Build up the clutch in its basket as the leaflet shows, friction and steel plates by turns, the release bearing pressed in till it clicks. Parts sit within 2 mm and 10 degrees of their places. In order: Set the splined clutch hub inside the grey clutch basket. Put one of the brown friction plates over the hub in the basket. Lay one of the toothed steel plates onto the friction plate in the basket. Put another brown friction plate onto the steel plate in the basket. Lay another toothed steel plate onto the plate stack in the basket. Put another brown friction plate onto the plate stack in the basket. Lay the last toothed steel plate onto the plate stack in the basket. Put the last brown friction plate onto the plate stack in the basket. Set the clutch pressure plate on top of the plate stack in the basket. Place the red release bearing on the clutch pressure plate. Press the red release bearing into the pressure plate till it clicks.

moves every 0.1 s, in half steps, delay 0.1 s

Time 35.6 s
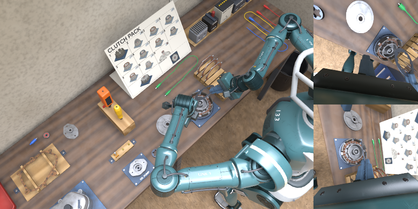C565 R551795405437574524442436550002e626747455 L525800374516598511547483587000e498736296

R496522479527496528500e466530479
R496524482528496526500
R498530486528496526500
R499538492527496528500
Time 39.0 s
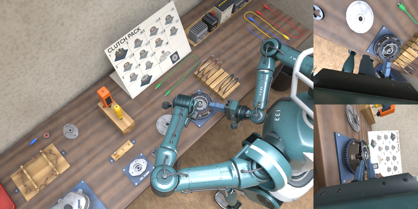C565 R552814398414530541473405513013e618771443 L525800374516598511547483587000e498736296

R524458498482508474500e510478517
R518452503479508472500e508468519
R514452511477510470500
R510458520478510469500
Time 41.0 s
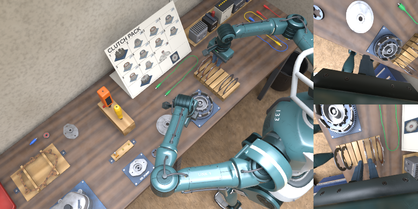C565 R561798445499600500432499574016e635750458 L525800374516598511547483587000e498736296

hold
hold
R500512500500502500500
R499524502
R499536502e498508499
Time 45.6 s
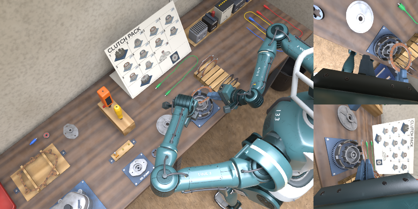C565 R548799401428557539453418533003e617755448 L525800374516598511547483587000e498736296

R504540491521490528500
R505542496520492527500
R504536501515492524500
R502526501512494517500
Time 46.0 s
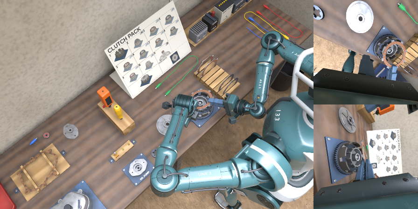C565 R550806399416535541469406517003e615762445 L525800374516598511547483587000e498736296

R502514501
hold
hold
hold
R500502500
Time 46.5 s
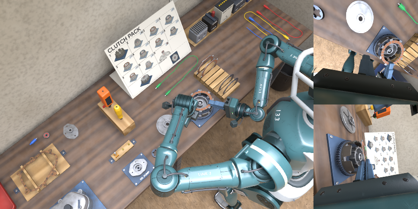C565 R550810399412527540476404511003e615766444 L525800374516598511547483587000e498736296

R497508500500500503500
R497514500
R500520500500498500500e512520501
R501522498e517528500
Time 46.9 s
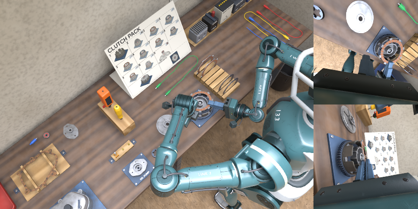C565 R550812399412526540477403511003e615767443 L525800374516598511547483587000e498736296

R500518500
R499512502
R500508500
hold
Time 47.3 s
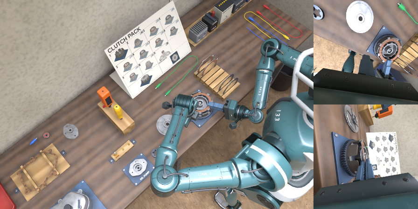C565 R550815399412526540476403511003e618771443 L525800374516598511547483587000e498736296

hold
hold
R499500502500500500510
R499500502500500500506
hold
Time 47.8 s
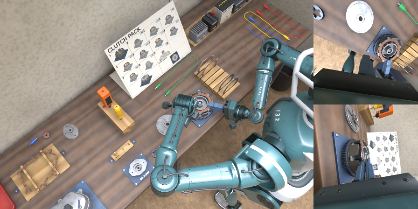C565 R550816399412526540476403511009e618771443 L525800374516598511547483587000e498736296

R500502500
R507498498
R519494492e519522502
R526486489495502496509e527522508
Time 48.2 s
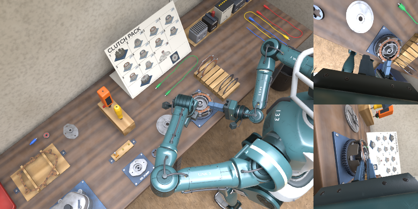C565 R551815399412526540476403511007e618771443 L525800374516598511547483587000e498736296

R529472492488502489500
R526460495482504481500
R518452499475504476500
R515452504472504474500
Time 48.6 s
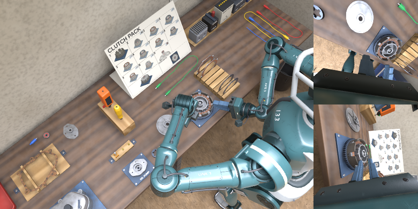C565 R556809397416538538467408521016e622772446 L525800374516598511547483587000e498736296

R514454511472504474500
R517464520473504472500
R518476533473504472500
R519486544473506472500
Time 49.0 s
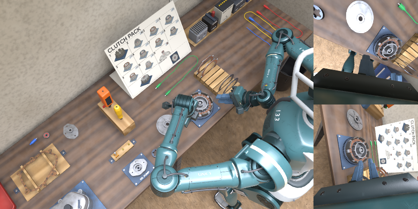C565 R559801400427561531451422539016e628765452 L525800374516598511547483587000e498736296

R522490551470506473500e568456533
R522490551470504473500
R522490551472504474500
R523490550473506472500
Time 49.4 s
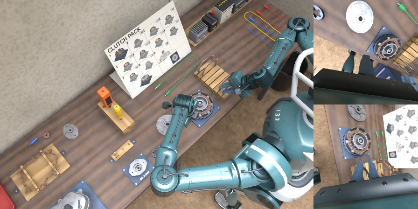C565 R564798411442579519440443555016e641756458 L525800374516598511547483587000e498736296

R524492551472506471500
R527496550470504473500
R533504552470504473500
R537508550472504474500
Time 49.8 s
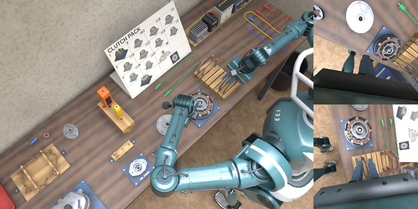C565 R569797421459591503433468567016e653751461 L525800374516598511547483587000e498736296

R540510550473506472500
R538510543476504475500
R528508536480504480500
R518506523487502488500
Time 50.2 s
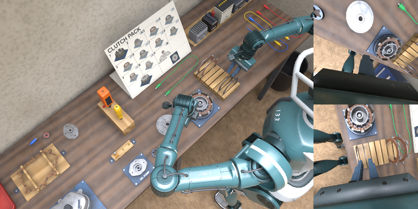C565 R577799431477596486432494573016e661750461 L525800374516598511547483587000e498736296

hold
hold
hold
R497512498
